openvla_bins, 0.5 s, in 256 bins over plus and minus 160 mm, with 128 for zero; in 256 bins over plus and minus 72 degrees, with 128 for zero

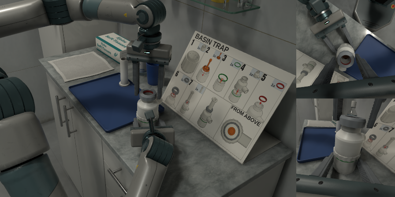R -2 80 1040, -10 -24 97, 99 -4 10, 71. L 0 -19 976, -2 84 54, -97 -15 20, 64. Base. Camera 660, 2 -84 -54

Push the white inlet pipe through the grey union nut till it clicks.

128 128 128 128 128 128 121 123 109 128 124 100 106 128 128 128 128
